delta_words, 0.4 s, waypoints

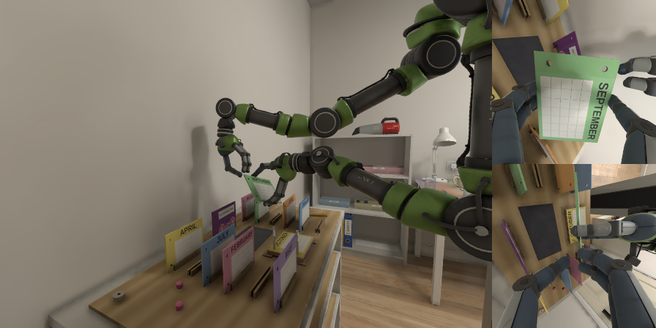R -18 114 785, 44 80 -42, 71 -59 -39, 11, tips 0 -15 145, 12 13 147, -12 13 146. L 49 174 765, -66 66 36, -36 -70 61, 99, tips 0 58 146, 12 -58 147, -12 -59 147. Base. Camera 357, 0 11 99, 100 3 0

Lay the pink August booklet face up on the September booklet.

R left 2 down 58 away 92 tipaway 22 ccw 4 tipleft 17 open 4t500498500i500503500m500502500 L right 40 down 18 near 50 tipnear 7 ccw 10 tipright 22 close 14t500483501i500515501m500514501 B500500500
